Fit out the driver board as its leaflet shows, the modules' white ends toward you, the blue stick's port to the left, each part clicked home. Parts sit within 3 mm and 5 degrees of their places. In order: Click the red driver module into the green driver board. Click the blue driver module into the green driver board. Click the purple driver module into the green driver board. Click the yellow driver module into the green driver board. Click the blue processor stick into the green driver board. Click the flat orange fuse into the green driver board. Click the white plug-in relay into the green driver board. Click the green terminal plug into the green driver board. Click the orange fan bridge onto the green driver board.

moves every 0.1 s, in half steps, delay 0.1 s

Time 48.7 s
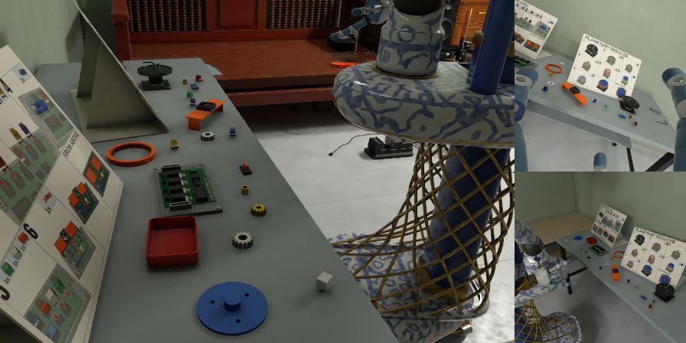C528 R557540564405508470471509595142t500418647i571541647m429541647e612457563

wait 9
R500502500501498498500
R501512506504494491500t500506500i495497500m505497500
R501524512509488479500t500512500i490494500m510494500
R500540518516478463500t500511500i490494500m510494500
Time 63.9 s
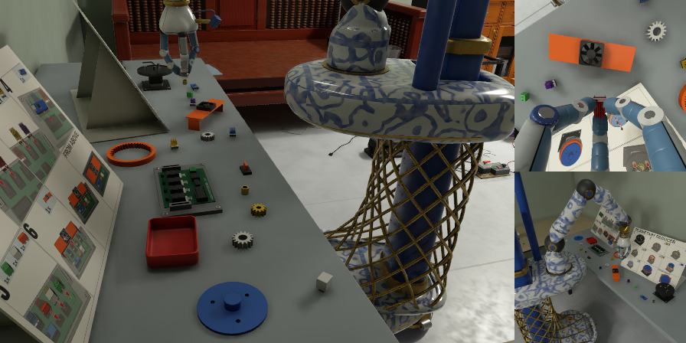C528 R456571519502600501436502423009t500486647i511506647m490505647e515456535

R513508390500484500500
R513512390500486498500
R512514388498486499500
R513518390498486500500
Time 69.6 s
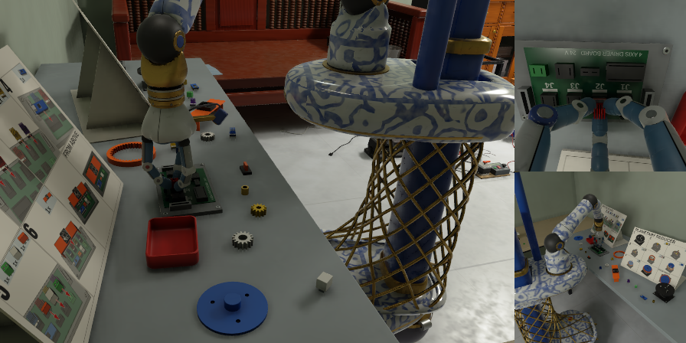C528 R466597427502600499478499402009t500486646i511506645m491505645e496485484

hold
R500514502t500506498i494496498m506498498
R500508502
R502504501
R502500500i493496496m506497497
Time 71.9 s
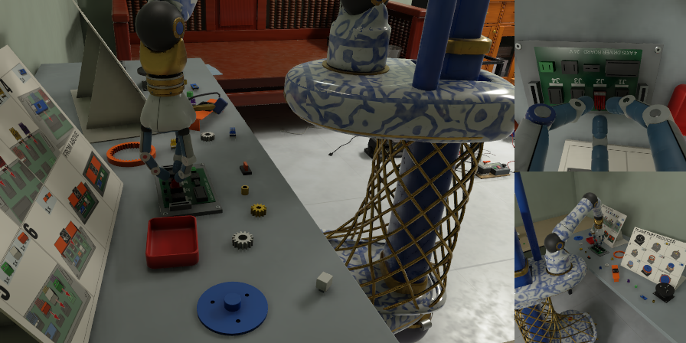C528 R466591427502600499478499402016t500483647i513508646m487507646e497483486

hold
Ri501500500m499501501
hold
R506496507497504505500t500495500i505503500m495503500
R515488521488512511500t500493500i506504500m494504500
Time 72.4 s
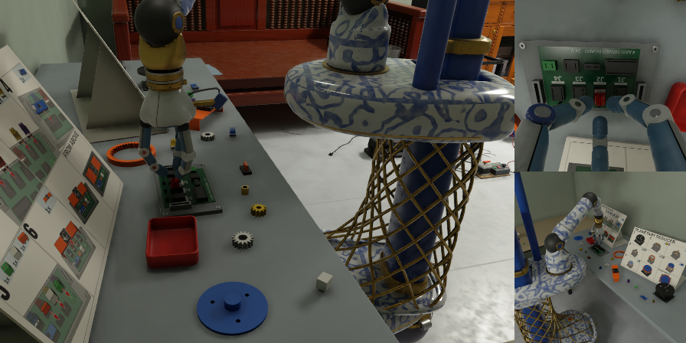C528 R466590427502600499478500402018t500483647i515508646m485508647e497482486

R531478544479524517500
R549474567475538523500m497502500
R563478584474548519500
R571486592478554509500
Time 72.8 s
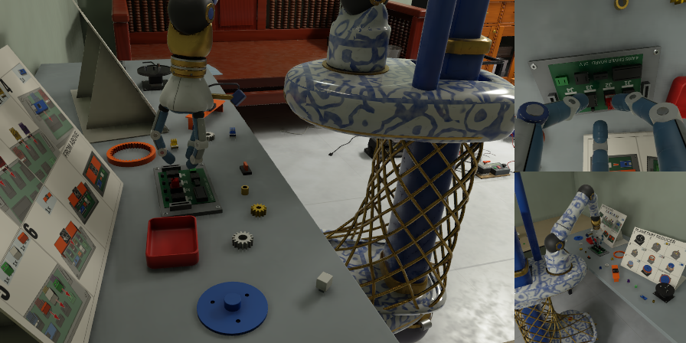C528 R471587435489599487463484409031t500476647i520512646m480512647e506467492

R568494595484556502500
R566498595489558496500
R558500595497562488500
R546500592505562478500
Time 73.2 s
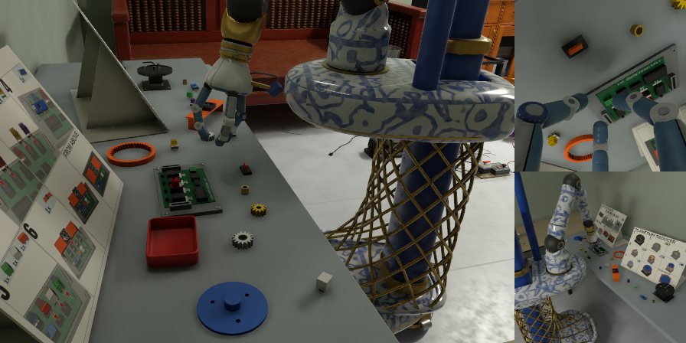C528 R485585454478596480431471433032t500476647i521512647m479512647e525453494

R531500589510562473500
R516500585510562473500
R505502583510564475500
R490502580508566480500
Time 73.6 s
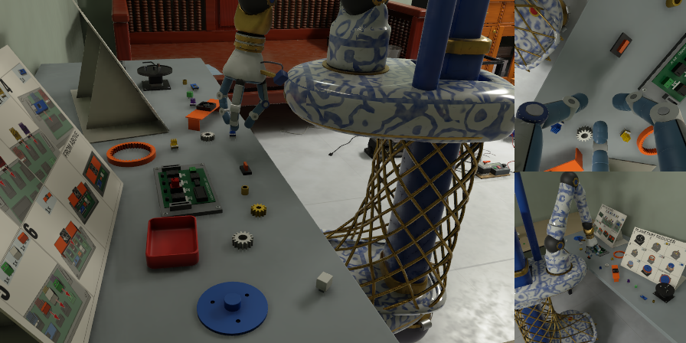C528 R492585473488599492405486471032t500476647i521512647m479512647e527449502

R484506578506566484500
R481514576505564486500
R485524565504556491500
R487530550501542498500
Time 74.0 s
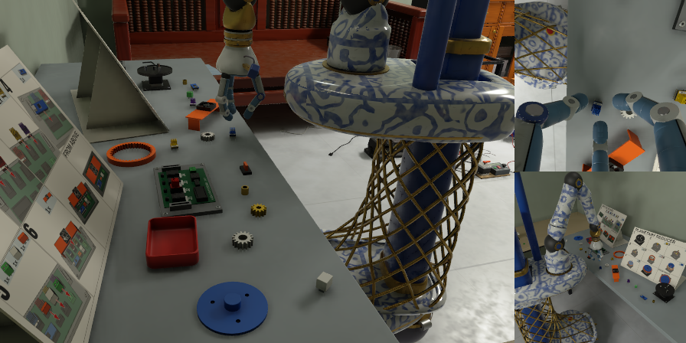C528 R490586490498600499402499518032t500476647i521512647m479512647e522450508

R495524530502524500500
R499512513
hold
hold
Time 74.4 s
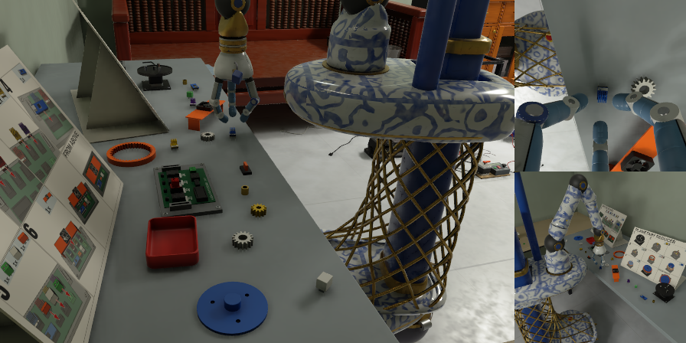C528 R488591498500600500407500538032t500476647i521512647m479512647e517453509

hold
R498508500500506500500
R496520501500510500500
R496528501500508500500
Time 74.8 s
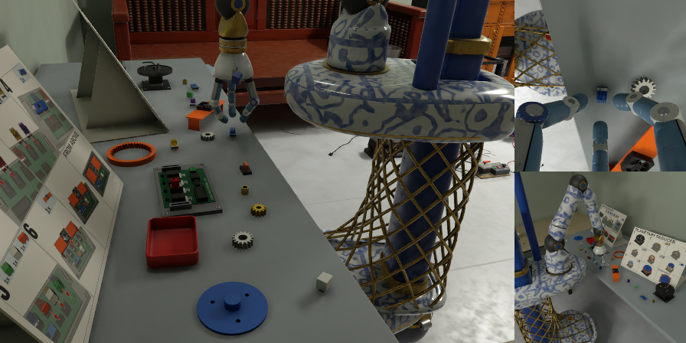C528 R488592498500600500408500539032t500476647i521512647m479512647e517454508

R500530500500506502500
R500526500
R500520500
R500512502
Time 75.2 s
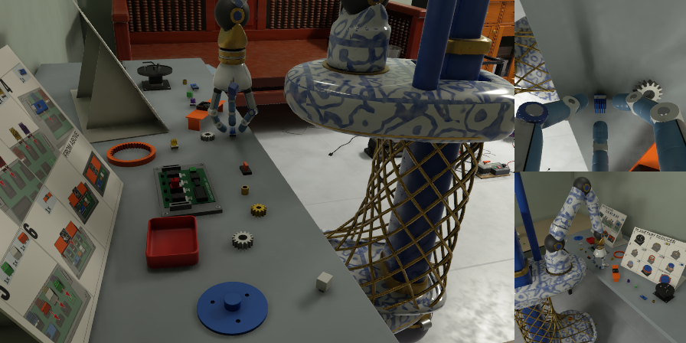C528 R488598498500600500410499543032t500476647i521512647m479512647e512458506

hold
hold
hold
Rt500506500i496497500m505497500
hold
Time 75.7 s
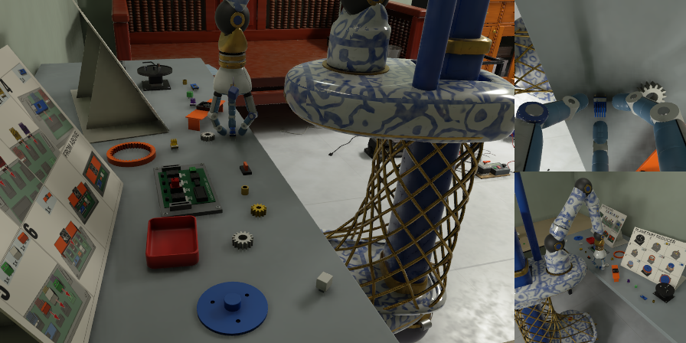C528 R488599498499600500410499543032t500476647i521512647m479512647e510459505

Rt500506500i496497500m505497500
Rt500506500i496497500m505497500
Rt500506500i496498500m505497500
Rt500506500i495498500m505497500
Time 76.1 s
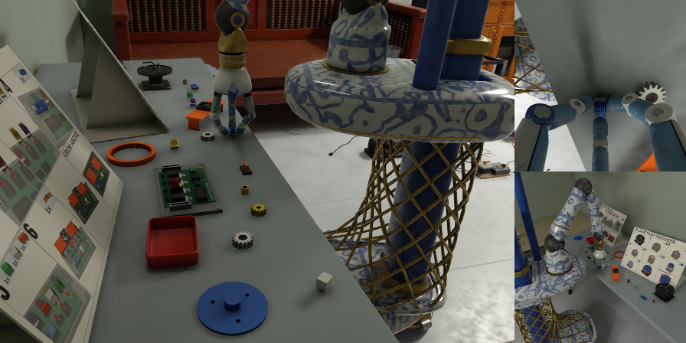C528 R488599498499600500410499543019t500483647i516509647m485509647e510459505

Rt500506500i495498500m505497500
Rt500501499i499499499m501499499
Rt500504498i495496497m505497497
R500500500t500507495i491494494m509494494
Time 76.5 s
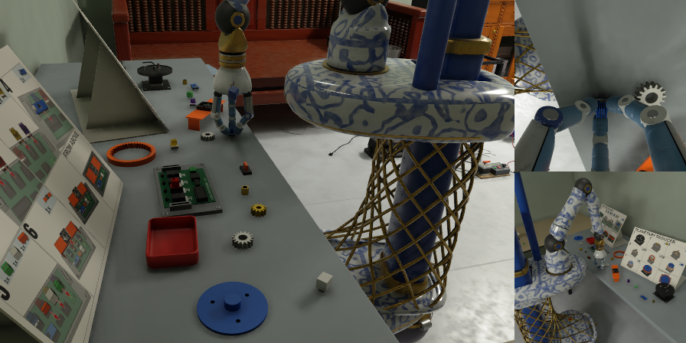C528 R488599498499600500410499543012t500488648i514508648m488507648e510459505

Rm509495495
Rt500507497
R500492500i492495496m508496496
R500480500
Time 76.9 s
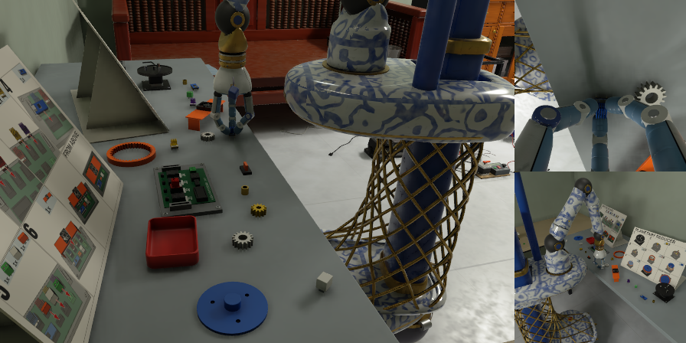C528 R488599498499600500410499543010t500488646i513508646m489506646e510459505

R498472500
R498470500
R500478500
R500490500
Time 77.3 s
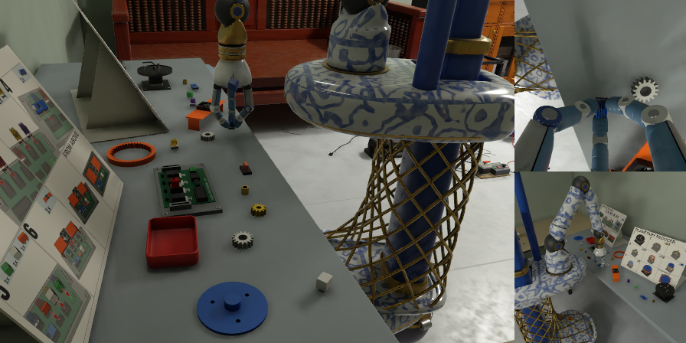C528 R487594498499600500410499543010t500488647i513508646m489506646e515455507

hold
hold
hold
R497484486500492500500
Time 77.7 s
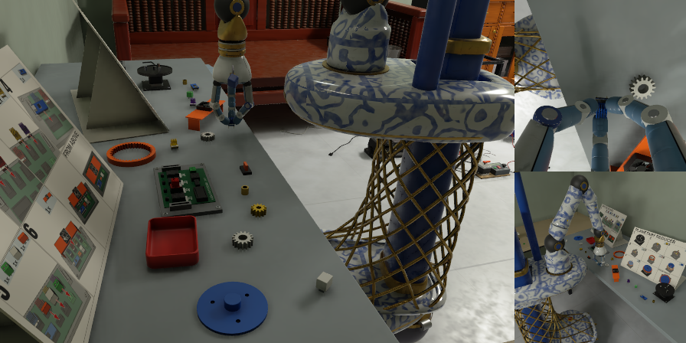C528 R487593498499600500410499543010t500488647i513508646m489506646e516454507

R493470471500480500500
R487462446500462500500
R478466425500448498500
R475478411500440498500i492494495m508497496
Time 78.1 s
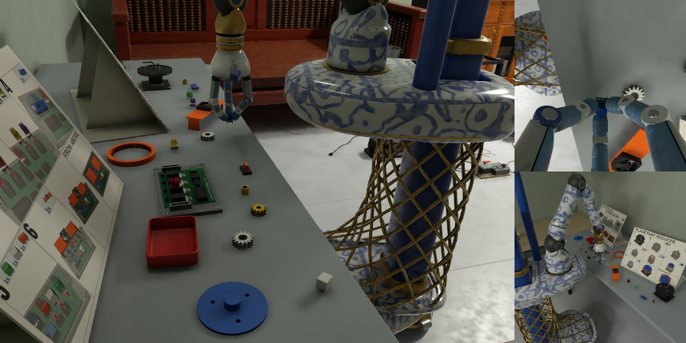C528 R486588492499600500404499530010t500488647i513508646m489506646e519452506

R474490408498436499500
R475498405498436499500
R475500405498436499500
R475500405498436499500
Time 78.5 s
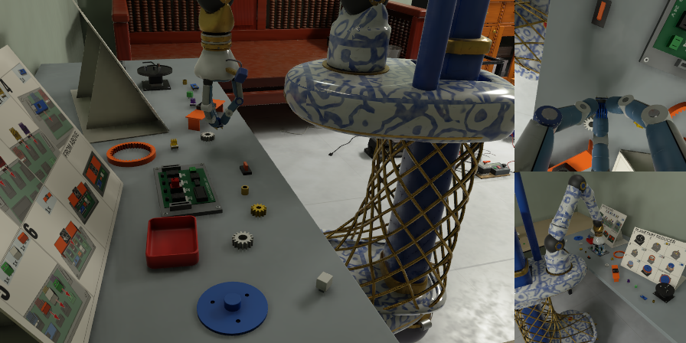C528 R481585472500600500401500485010t500489647i513508646m489507646e517455501

R473500406498436499500
R473500406498436499500
R475500405498436500500
R475500405496436501500
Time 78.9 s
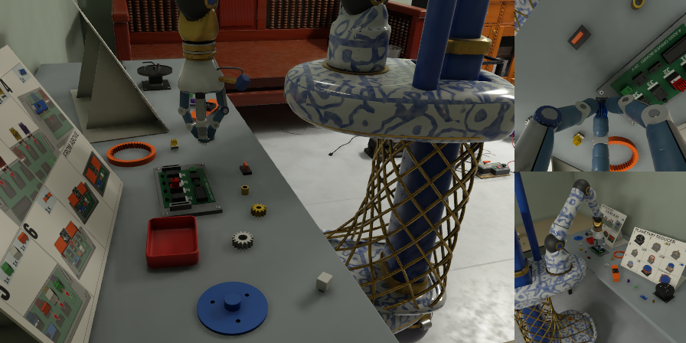C528 R476585452502600500419501441010t500489647i514508646m490507646e510462495

R475502405496436499500
R475504405496438499500
R477508411496440501500e467562467
R480520427496450501500
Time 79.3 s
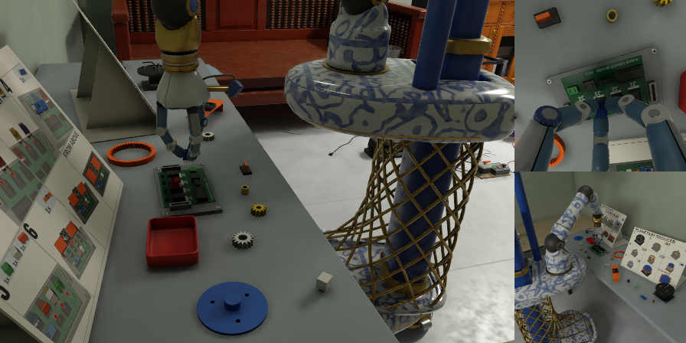C528 R471585432503600499454501411010t500489647i514508646m490507646e503473487

R486530448498462500500
R494532473498480500500
R498528490
R500516500499500502500
